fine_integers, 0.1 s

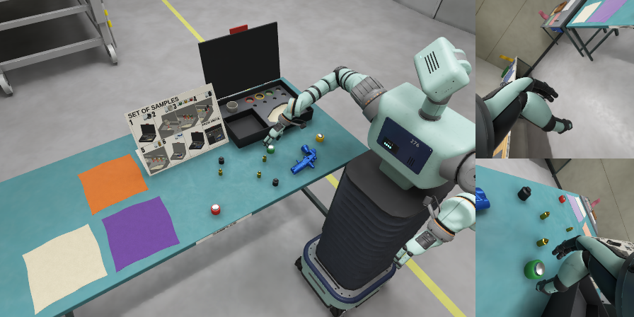R 263 -474 65, 2 -20 -98, 99 13 0, 58, tips 13 4 104, 18 75 106, 3 75 105. L 358 271 304, 0 0 -100, -100 0 0, 50, tips 13 -8 105, 18 -71 105, 4 -71 105. Base. Camera 969 376 1180, -34 -57 -75, -85 52 0
26302,-47359,6485,19666,22428,-2034,5833,1258,415,10426,1766,7490,10553,311,7526,10521,35809,27120,30367,-22221,22206,15,4988,1285,-833,10481,1765,-7059,10535,364,-7104,10525,0,0,0

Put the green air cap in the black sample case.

26282,-47415,5659,19668,22429,-2037,5460,1258,715,10426,1766,7343,10553,312,7370,10521,35803,27127,30366,-22223,22209,14,4997,1299,-809,10481,1761,-7021,10532,362,-7084,10521,-5,-1,0
